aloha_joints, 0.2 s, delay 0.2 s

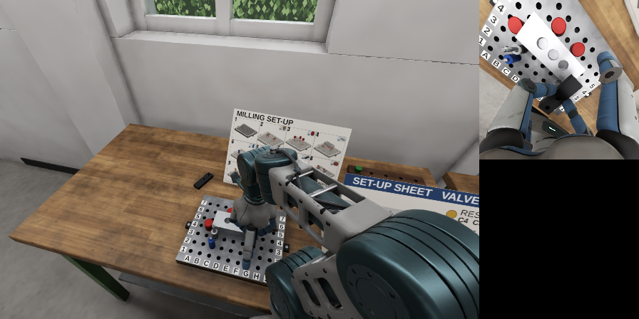R joints -38 -3 -25 142 0 62 129, 340 225 978, 0 0 -100, 2 -100 0, 22, tips 0 -20 156, 97 0 156, 0 21 157, -98 0 156. Torso joints 575. Base. Head 14 43. Camera 20 184 1552, 71 18 -68, 25 -97 0
[-0.657, -0.044, -0.439, 2.487, 0.006, 1.090, 2.246, 0.14, 0.000, -0.020, 0.156, 0.097, 0.000, 0.156, 0.000, 0.021, 0.157, -0.098, 0.000, 0.156, 0.575, 0.000, 0.000, 0.000, 0.249, 0.751]

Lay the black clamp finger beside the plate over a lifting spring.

[-0.659, -0.042, -0.422, 2.513, 0.006, 1.046, 2.246, 0.05, 0.000, -0.006, 0.150, 0.097, 0.000, 0.156, 0.000, 0.001, 0.145, -0.097, 0.000, 0.156, 0.575, 0.000, 0.000, 0.000, 0.247, 0.752]
